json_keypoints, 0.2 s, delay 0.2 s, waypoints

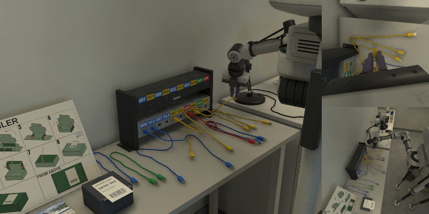R 732 -366 902, 20 -26 -94, -93 -37 -10, 13. Camera -183 848 1457, 71 -60 -38, -65 -76 -3
{"arm": {"points": [708.1, -334.4, 1014.8, 747.6, -359.7, 903.1, 717.3, -371.8, 899.9]}}

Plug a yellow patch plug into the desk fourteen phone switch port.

{"arm": {"points": [700.1, -317.6, 1006.0, 743.4, -337.3, 895.3, 727.6, -349.3, 893.1]}}
